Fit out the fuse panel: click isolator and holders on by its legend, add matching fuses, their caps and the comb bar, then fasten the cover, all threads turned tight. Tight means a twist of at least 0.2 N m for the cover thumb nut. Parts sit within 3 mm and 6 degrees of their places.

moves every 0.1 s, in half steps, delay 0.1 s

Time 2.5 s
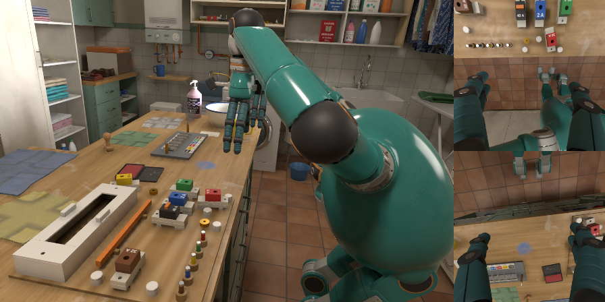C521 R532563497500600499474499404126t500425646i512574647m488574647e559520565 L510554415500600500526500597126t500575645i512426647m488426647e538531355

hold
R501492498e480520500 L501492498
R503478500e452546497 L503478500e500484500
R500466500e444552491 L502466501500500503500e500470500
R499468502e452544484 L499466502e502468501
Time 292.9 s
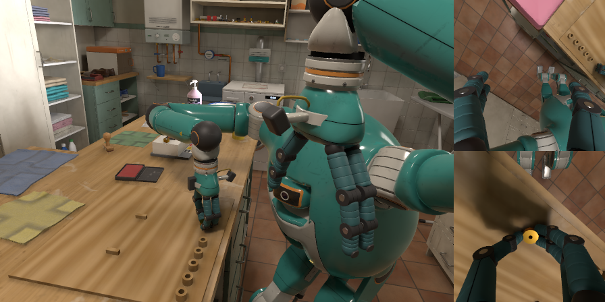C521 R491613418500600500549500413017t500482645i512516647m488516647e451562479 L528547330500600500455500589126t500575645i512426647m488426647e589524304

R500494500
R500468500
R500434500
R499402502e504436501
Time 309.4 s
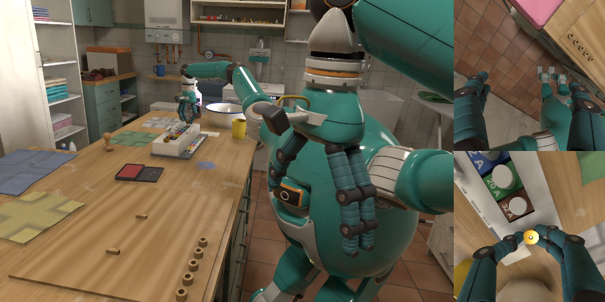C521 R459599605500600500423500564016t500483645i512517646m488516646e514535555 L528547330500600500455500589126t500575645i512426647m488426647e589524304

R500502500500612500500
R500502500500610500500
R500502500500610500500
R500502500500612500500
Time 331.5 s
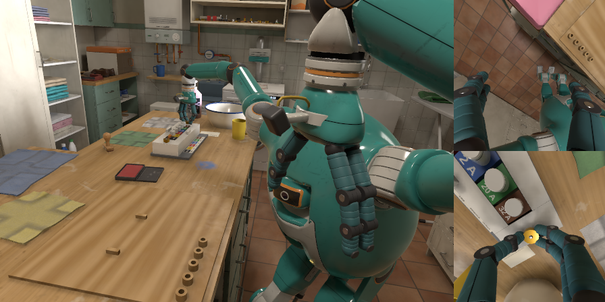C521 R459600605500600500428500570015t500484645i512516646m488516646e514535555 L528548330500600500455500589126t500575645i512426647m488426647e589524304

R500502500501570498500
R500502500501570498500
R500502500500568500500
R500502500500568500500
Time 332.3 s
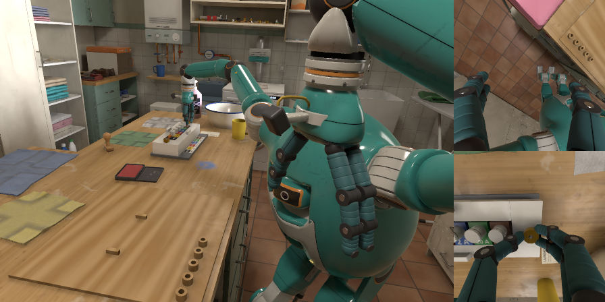C521 R459599605500600500522500598015t500484645i512517646m488516646e512533554 L528547330500600500455500589126t500575645i512426647m488426647e589524304

R500504500500568500500
R500500500500488500500
hold
hold
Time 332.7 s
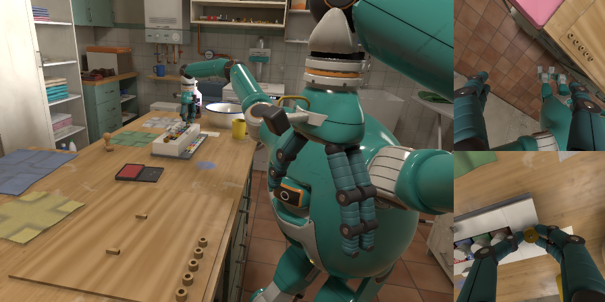C521 R459599605500600500537500593015t500484645i512517646m488515646e511532553 L528547330500600500455500589126t500575645i512426647m488426647e589524304

hold
hold
R500502500500512500500t500520491i500482493m500484494
R500502500501524498500t500522490i500481492m500483493
R500502500501528498500
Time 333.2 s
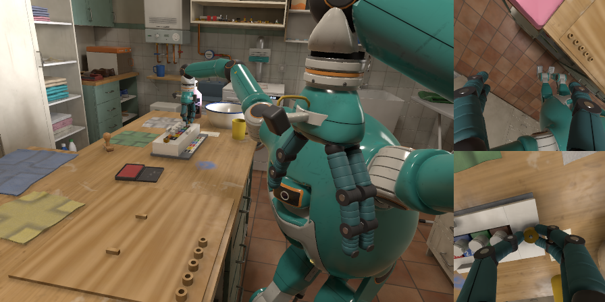C521 R459599605500600500536500593015t500484645i512517646m488515646e512532554 L528547330500600500455500589126t500575645i512426647m488426647e589524304

R500504500500526500500
R499504502500518500500
hold
hold
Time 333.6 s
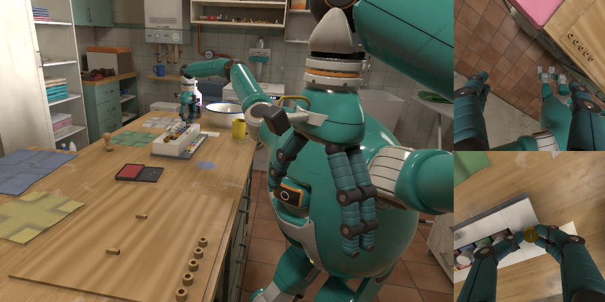C521 R459599605500600500553500585015t500484645i512517646m488515646e511532553 L528547330500600500455500589126t500575645i512426647m488426647e589524304

R499504502500512500500
R499504502500520500500
R499504502500524500500
R499504502501524498500
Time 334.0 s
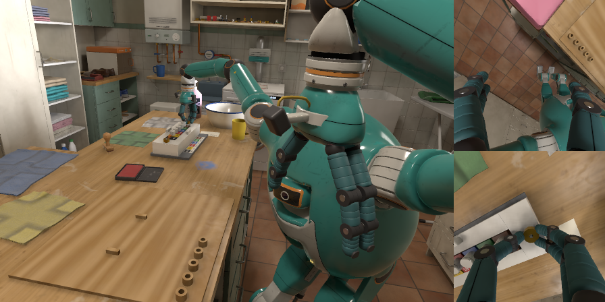C521 R459599605500600500559500580015t500484645i512517646m488515646e511532553 L528547330500600500455500589126t500575645i512426647m488426647e589524304

R499504502501516498500
hold
hold
R502504501500514500500
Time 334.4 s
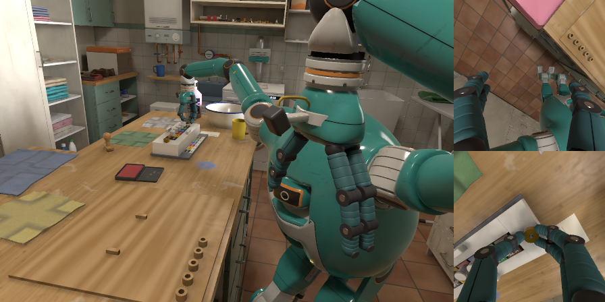C521 R459599605500600500568500574014t500484645i512516646m488515646e511532553 L528547330500600500455500589126t500575645i512426647m488426647e589524304

R502504501500528500500
R502504501500534497500
R500504500500532497500
R501504498501522498500
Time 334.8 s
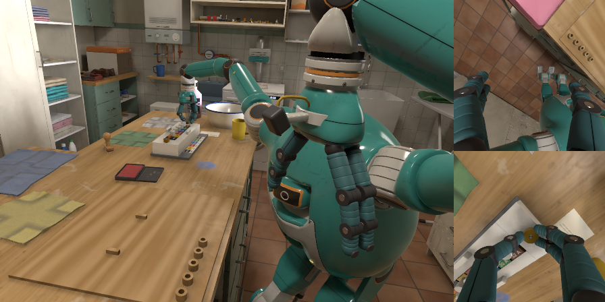C521 R459599605500600500578500562014t500484645i512515646m488515646e510532553 L528547330500600500455500589126t500575645i512426647m488426647e589524304

hold
Ri500484494m500481492
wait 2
R500500500500500500500
hold
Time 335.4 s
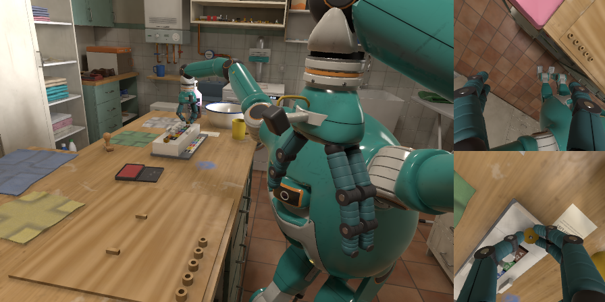C521 R458599606500600500583500555013t500484645i512514646m488516646e510532553 L528547330500600500455500589126t500575645i512426647m488426647e589524304

hold
hold
R501502498498500499500t500513495i500491497m500488496
R502502497498498499500t500502499i500498499m500498499
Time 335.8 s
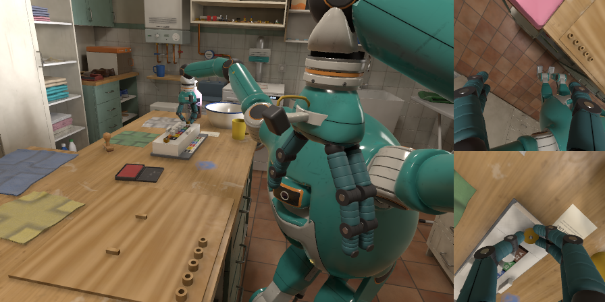C521 R458599606500600500583500556013t500484645i512514646m488516646e510532553 L528547330500600500455500589126t500575645i512426647m488426647e589524304

R502502497498496499500t500499500i500501500m500501500
R502498497t500498500i500502500m500502500
R502478497t500497500i500503500m500503500
R502454497t500494500i500506500m500506500
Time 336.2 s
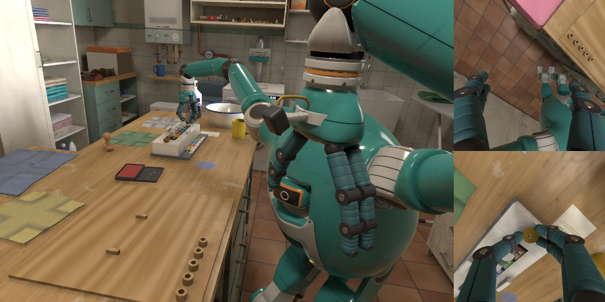C521 R459599605500600499582500558019t500482645i512517647m488518646e510532553 L528547330500600500455500589126t500575645i512426647m488426647e589524304

R506432492t500485500i500515499m500514500
R512422487t500483500i500518500m500516500
R521420475i500513500
R526426465t500494500
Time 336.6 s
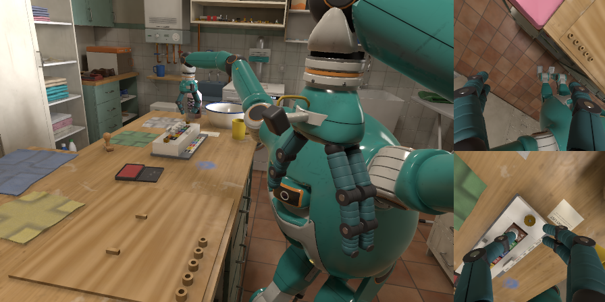C521 R460584603500600500582500557048t500466646i512532646m488532647e512528551 L528547330500600500455500589126t500575645i512426647m488426647e589524304

R528440459
R528454459
R526468462
R524476468e544490498
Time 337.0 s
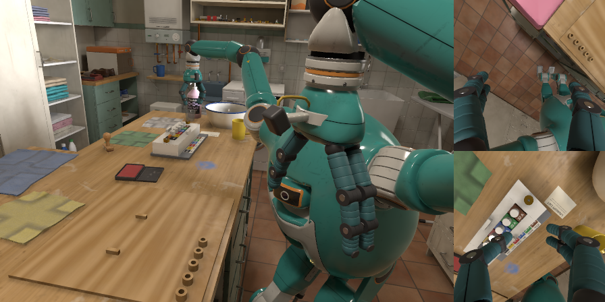C521 R466572594500600500582500557055t500463646i512535646m488536646e523519549 L528547330500600500455500589126t500575645i512426647m488426647e589524304

R514488481e530504507
R505496496500500500500e511506505
hold
hold
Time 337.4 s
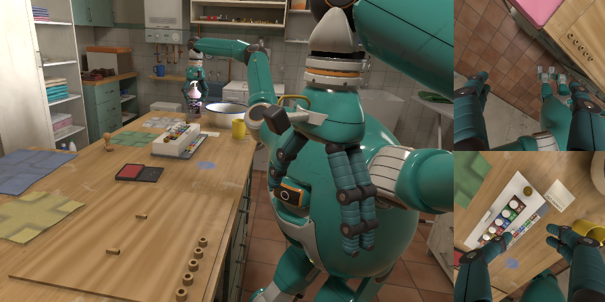C521 R469570591500600500582500557055t500463646i512535646m488536646e529518549 L528547330500600500455500589126t500575645i512426647m488426647e589524304

hold
hold
hold
hold
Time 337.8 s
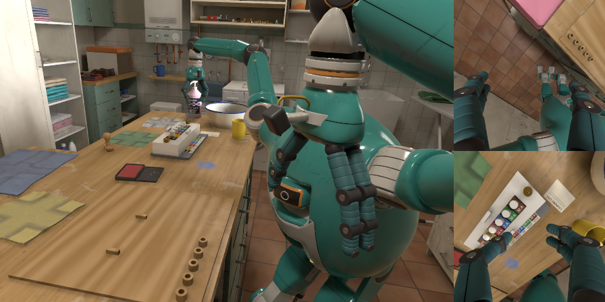C521 R469570591500600500582500558055t500463646i512535646m488536646e529518549 L528547330500600500455500589126t500575645i512426647m488426647e589524304

hold
hold
hold
hold
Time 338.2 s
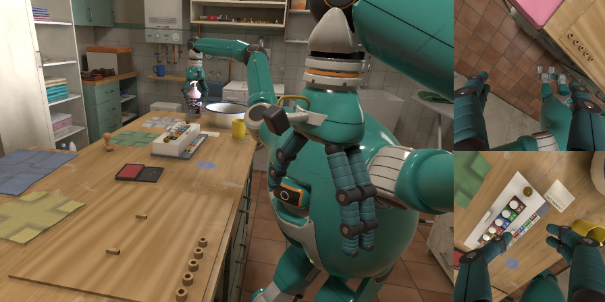C521 R469570591500600500582500558055t500463646i512535646m488536646e529518549 L528547330500600500455500589126t500575645i512426647m488426647e589524304

done
